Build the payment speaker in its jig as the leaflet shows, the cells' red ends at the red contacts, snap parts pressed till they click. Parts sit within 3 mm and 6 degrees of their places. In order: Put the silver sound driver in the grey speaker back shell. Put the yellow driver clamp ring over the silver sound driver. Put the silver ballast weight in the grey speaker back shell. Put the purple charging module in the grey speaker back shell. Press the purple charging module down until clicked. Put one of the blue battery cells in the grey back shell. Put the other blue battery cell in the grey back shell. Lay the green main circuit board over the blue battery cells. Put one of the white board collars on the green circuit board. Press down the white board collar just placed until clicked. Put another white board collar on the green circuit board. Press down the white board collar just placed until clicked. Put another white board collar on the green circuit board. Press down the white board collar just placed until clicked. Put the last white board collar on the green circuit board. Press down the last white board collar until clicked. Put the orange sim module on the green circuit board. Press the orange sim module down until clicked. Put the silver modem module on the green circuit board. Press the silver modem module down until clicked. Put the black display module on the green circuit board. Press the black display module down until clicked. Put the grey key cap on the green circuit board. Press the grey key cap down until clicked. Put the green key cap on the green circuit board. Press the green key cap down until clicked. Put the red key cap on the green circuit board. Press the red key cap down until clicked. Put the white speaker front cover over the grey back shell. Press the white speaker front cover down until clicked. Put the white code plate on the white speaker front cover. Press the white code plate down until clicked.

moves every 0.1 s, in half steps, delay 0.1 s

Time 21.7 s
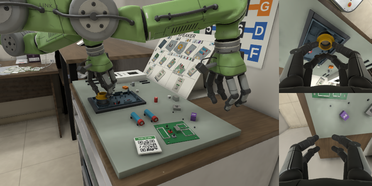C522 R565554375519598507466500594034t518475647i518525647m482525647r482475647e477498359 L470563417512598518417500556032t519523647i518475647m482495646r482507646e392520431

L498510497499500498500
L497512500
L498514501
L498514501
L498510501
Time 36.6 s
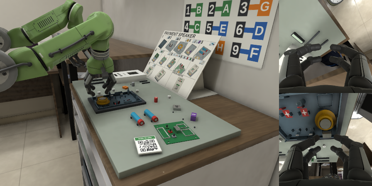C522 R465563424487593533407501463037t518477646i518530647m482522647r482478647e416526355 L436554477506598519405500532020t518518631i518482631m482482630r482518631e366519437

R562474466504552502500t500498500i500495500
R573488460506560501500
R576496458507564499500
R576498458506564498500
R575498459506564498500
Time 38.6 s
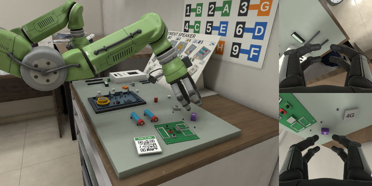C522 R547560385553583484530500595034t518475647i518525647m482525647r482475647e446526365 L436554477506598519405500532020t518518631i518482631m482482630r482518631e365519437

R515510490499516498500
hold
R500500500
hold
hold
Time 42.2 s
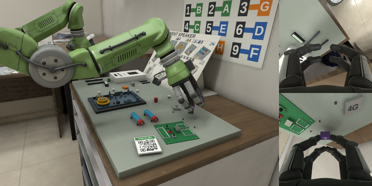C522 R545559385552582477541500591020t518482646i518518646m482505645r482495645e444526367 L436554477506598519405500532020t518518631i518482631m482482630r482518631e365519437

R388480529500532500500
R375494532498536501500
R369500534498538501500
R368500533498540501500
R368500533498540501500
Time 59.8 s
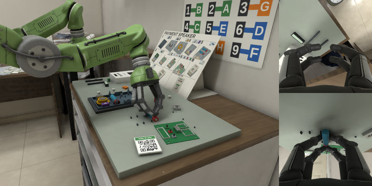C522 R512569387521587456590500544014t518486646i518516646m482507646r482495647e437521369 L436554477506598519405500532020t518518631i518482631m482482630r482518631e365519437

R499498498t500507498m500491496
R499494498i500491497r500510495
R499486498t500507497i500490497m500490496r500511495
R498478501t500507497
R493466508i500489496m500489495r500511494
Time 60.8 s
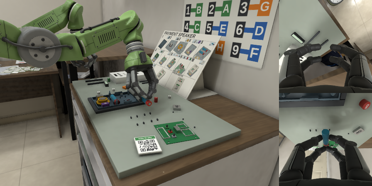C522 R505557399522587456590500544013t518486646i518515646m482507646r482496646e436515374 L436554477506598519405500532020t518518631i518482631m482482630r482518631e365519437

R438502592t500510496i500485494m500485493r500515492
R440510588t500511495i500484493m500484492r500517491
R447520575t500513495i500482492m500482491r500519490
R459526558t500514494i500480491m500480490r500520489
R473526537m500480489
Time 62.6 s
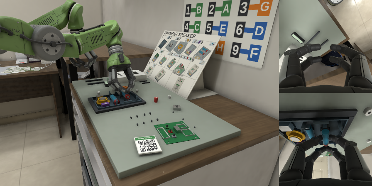C522 R488565423524584451590500543012t518487646i518515646m482506646r482496646e433516388 L436554477506598519405500532020t518518631i518482631m482482630r482518631e365519437

R498512497t500510496i500484494m500485493r500516492
R498508497t500504499i500495498m500495498r500506498
R499506498t500499500i500501500m500501500r500499500
Rt500499500i500501500m500501500r500499500
R499500498t500498500i500501500m500501500r500498500
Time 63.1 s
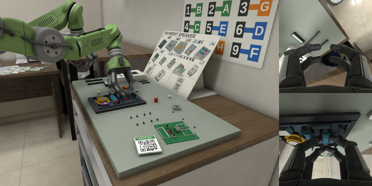C522 R488568423524584451590500543016t518485647i518517646m482509646r482494647e433517388 L436554477506598519405500532020t518518631i518482631m482482630r482518631e365519437

Rt500498500i500502500m500502500r500498500
Rt500495500i500505500m500506500r500494500
Rt500496500m500509500r500489500
Rt500499500i500502500r500489500
Ri500499500
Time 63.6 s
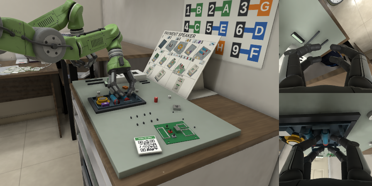C522 R488568423524584451590500543025t518481647i518521646m482516646r482485647e433517388 L436554477506598519405500532020t518518631i518482631m482482630r482518631e365519437

Ri500497500
Rm500501500
hold
hold
R500492497
R500484497
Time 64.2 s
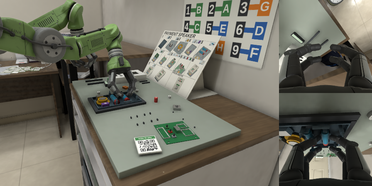C522 R488568423524584451590500543021t518482647i518518646m482518646r482481647e432517388 L436554477506598519405500532020t518518631i518482631m482482630r482518631e365519437

R499474498
R498470497
R498470497
R498478497
R499486498
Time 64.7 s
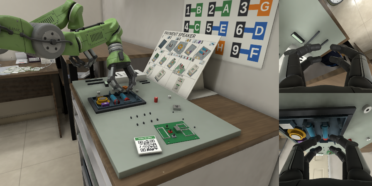C522 R488561423524584451590499543021t518482647i518518646m482518646r482481647e432513388 L436554477506598519405500532020t518518631i518482631m482482630r482518631e365519437

hold
hold
hold
Rt500498501i500502501m500502501r500498501
Rt500486504i500514504m500515504r500486504
Rt500466505i500534505m500534505r500466505
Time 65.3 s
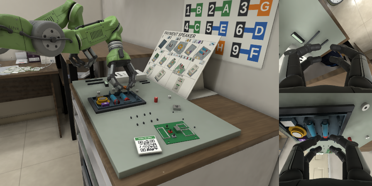C522 R488560423524584451590500543023t518480647i518519647m482519647r482480647e433513388 L436554477506598519405500532020t518518631i518482631m482482630r482518631e365519437

Rt500453500i500547500m500547500r500453500
Rt500460496i500542496m500542496r500458496
hold
Rt500491497
hold
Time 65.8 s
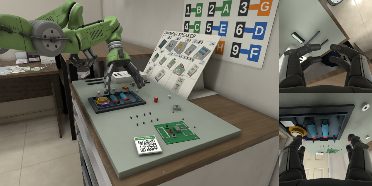C522 R488560423524584451590500543126t518428648i518572647m482572648r482428648e433513388 L436554477506598519405500532020t518518631i518482631m482482630r482518631e365519437

Rr500499499
hold
R500498497t500509500i500495500m500495500r500505500
R500496497500498500500t500513500i500490500m500489500r500510500
R502494493500496500500i500489500m500489500r500511500
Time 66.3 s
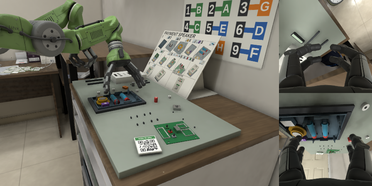C522 R488560423524584451590500543118t518434647i518568647m482568647r482431647e433513388 L436554477506598519405500532020t518518631i518482631m482482630r482518631e365519437

R506492488503492500500t500508499i500490499m500490499r500510499
R509488483503490500500t500505499i500490499m500490499r500510499
R514486476504486502500t500505500i500489500m500490500r500511500
R518488471504482502500t500505500i500488500m500488500r500512500
R524490466505478503500t500506500i500488498m500488498r500512498
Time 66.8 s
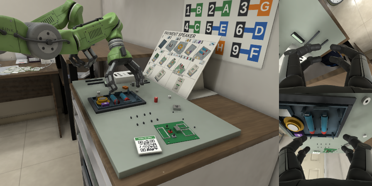C522 R492558418528586456585499553091t518445646i518551647m482552647r482448647e431515382 L436554477506598518405500532020t518518631i518482631m482482630r482518631e366519437

R528492461505474503500t500507500i500488494m500489495r500512494
R531496455507470505500t500508500i500487488m500488489r500513488
R533498451507468505500t500508499i500487486m500487486r500513486
R536498449507466505500t500509495i500489490m500489489r500511490
R537498450505466506500t500509491i500491495m500490494r500510495
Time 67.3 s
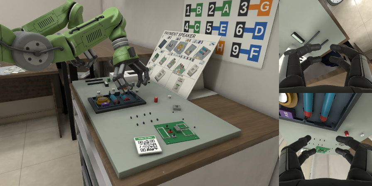C522 R500557409533589469570499572060t518456646i518532633m482533634r482468633e430519374 L436554477506598518405500532020t518518631i518482631m482482630r482518631e366519437

R537500450505466506500t500510488i500498499m500497498r500502499
R537498450505466506500t500511489i500496500m500495500r500504500
R536498449505466506500t500509493m500497500r500502500
R537498450503466508500t500508497
R537498450503466508500t500497502i500496499m500496499r500504499
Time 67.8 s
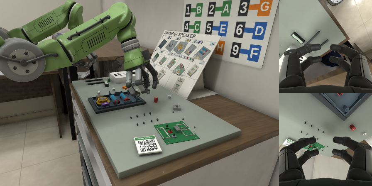C522 R510557396535592484544499590037t518472631i518525631m482525631r482475631e429523364 L436554477506598518405500532020t518518631i518482631m482482630r482518631e366519437

R537498450503466508500t500503500i500499500m500499500r500501500
R536498449502468509500t500503498i500496498m500496498r500504498
R536500452502466509500t500504498i500501500m500501500r500499500
R537502450501466507500
R537506450501466507500
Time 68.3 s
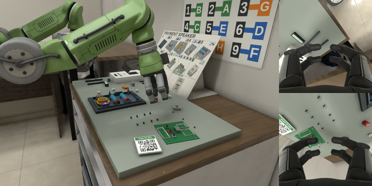C522 R522557383530595497511500599032t518475630i518523630m482523630r482477630e435521358 L436554477506598519405500532020t518518631i518482631m482482630r482518631e366520437

R536510452501468507500
R534516456501468507500
R532522460499472508500
R527524463498476507500
R524524469499478506500
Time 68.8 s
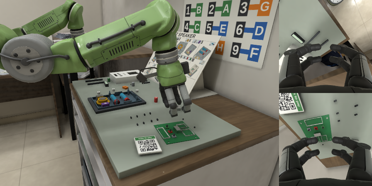C522 R531562372522597504484500599032t518475630i518524630m482524630r482476630e444519355 L436554477506598519405500532020t518518631i518482631m482482630r482518631e365520437

R517522476500482503500
R514520482498488501500
R506518488498492501500
R504510492500494500500
R500506497
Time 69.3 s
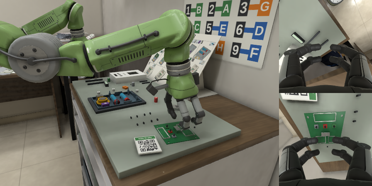C522 R535568368519598506473500596032t518475630i518524630m482524630r482476630e447519353 L436554477506598519405500532020t518518631i518482631m482482630r482518631e365519437

R499502498
hold
hold
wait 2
R497504502
R498510504
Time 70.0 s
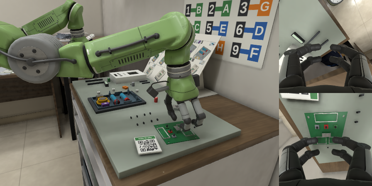C522 R535569368519598506473500596032t518475630i518524630m482524630r482476630e447519353 L436554477506598519405500532020t518518631i518482631m482482630r482518631e365519437

R498520504498500501500
R498524504t500503500i500497500m500498500r500503500
R497520502t500505500i500495500m500495500r500505500
R497514500
R497508500t500504500i500495500m500495500r500505500
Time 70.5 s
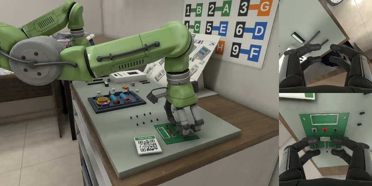C522 R535573369519598505473500596026t518479630i518521630m482521630r482479630e447520354 L436554477506598519405500532020t518518631i518482631m482482630r482518631e365519437

Ri500495500m500495500r500505500
Rt500498500i500495500m500495500r500505500
Ri500501500m500495500r500505500
Rm500495500r500505500
Rm500495500r500505500
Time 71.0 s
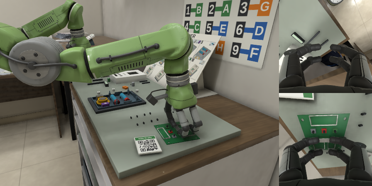C522 R535574369519598505473500596023t518478631i518518631m482514630r482486631e447521354 L436554477506598519405500532020t518518631i518482631m482482630r482518631e365519437

Rm500495500r500505500
Rm500495500r500505500
Rm500495500r500505500
Rm500495500r500505500
Rt500506499i500495498m500497498r500503498
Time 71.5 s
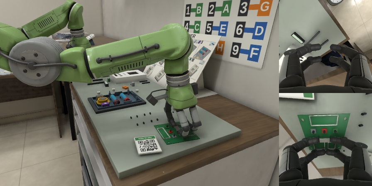C522 R535574369519598505473500596025t518478631i518519631m482507631r482493631e447521354 L436554477506598519405500532020t518518631i518482631m482482630r482518631e365519437

Rt500505500i500498500m500498500r500502500
Rt500505500i500495500m500498499r500503499
Rt500503499i500496499m500496498r500504498
Rt500506497i500492496m500492495r500508495
Rt500508496i500489494m500489493r500511493
hold
Rt500508496i500488494m500489493r500512493
hold
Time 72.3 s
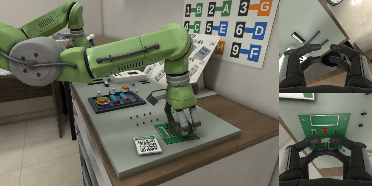C522 R535574369519598505473500596019t518483630i518517630m482506630r482494630e447521354 L436554477506598519405500532020t518518631i518482631m482482630r482518631e365519437

R499496498m500488494
R499490498
R497480500
R495466504500496500500
R492452506500490500500
R486448511500478500500
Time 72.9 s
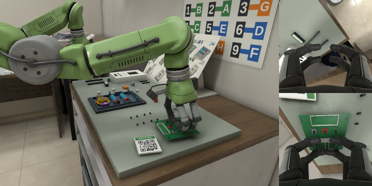C522 R534568369519598506470500595019t518483630i518517630m482505631r482494631e447519354 L436554477506598519405500532020t518518631i518482631m482482630r482518631e365519437

R478456520500462500500
R471472528500450500500
R466486532500442500500
R465496533500436500500
R463498534501434502500
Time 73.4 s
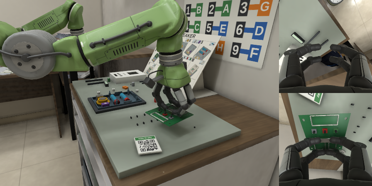C522 R527562376515598513431501572019t518483630i518517630m482505631r482494631e443517354 L436554477506598519405500532020t518518631i518482631m482482630r482518631e365519437

R463498534501434502500
R464498536500434500500
R463500537500434500500
R463498537500434500500
R463498534500434500500
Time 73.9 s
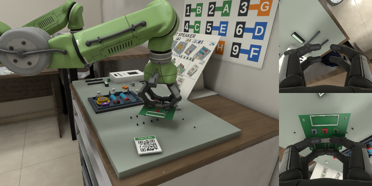C522 R518562385506598519404500527019t518483630i518517630m482505631r482494631e441516355 L436554477506598519405500532020t518518631i518482631m482482630r482518631e365519437

R463498534500434500500
R464500536500434500500
R464498536500434500500
R464498536500434500500
R463498537501434502500e501474514 Le500502500
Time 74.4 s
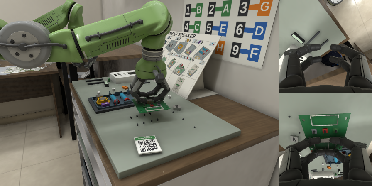C522 R507561395493598518408501462019t518483630i518517630m482505631r482494631e440512359 L436554477506598519405500532020t518518631i518482631m482482630r482518631e365519437

R464498536501434502500
R464498536500434500500
R462500535500434500500
R463498537500434500500
R463498537500434500500
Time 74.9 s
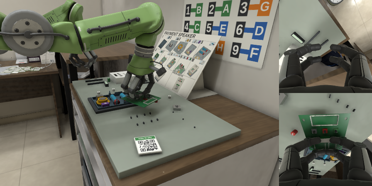C522 R498562404483598511446500416019t518483630i518517630m482505631r482494631e439506363 L436554477506598519405500532020t518518631i518482631m482482630r482518631e366520437

R463498537500434500500
R463498537500434500500
R464498536501434502500
R464498536503434500500e495494522
R463498534502436499500
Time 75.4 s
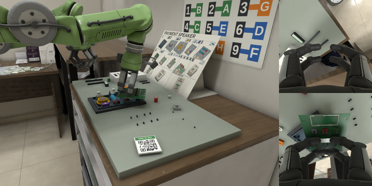C522 R488562413480598500503500400019t518483630i518517630m482505631r482494631e438502369 L436554477506598519405500532020t518518631i518482631m482482630r482518631e366520437

R466500532500442500500
R471502528500450500500e495500519
R478506520500464500500e496506514
R486506511500478500500e496506508
R492502503500488500500
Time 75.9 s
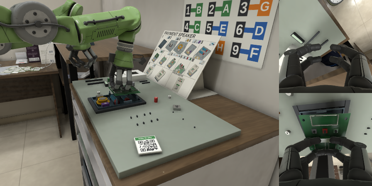C522 R482563419482598492540500408019t518483630i518517630m482505631r482494631e436502373 L436554477506598518405500532020t518518631i518482631m482482630r482518631e366520437

hold
hold
hold
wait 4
R499502498
R499506498502502499500
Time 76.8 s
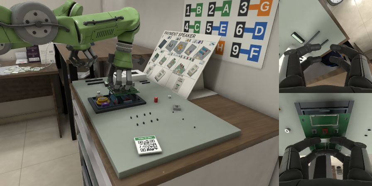C522 R481563420482598491543500410019t518483630i518517630m482505631r482494631e436502373 L436554477506598519405500532020t518518631i518482631m482482630r482518631e366520437

R500510497
R499514496
R499514498
R499514498t500506497i500491496m500491495r500509495
R499512498t500502499i500497499m500497498r500503498
